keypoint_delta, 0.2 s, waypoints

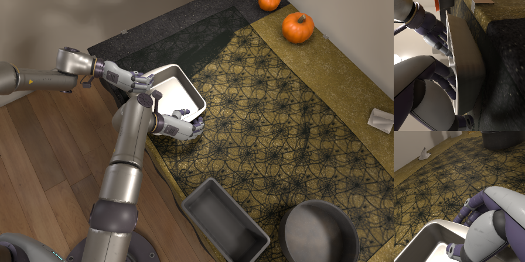R 17 824 400, 37 65 67, 79 15 -59, 30, tips 16 27 136, 25 78 138, 5 69 136, -14 72 134. L -156 819 543, 66 56 50, -67 14 73, 39, tips 17 -23 136, 25 -80 138, 5 -78 138, -14 -76 134. Camera 861, 4 92 39, 100 -4 0

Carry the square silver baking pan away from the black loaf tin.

R499499499480497516521505486t500488500i501510500m500518501r498518500 L500499499496502505504500496t500504500i500498500m500496500r499493500
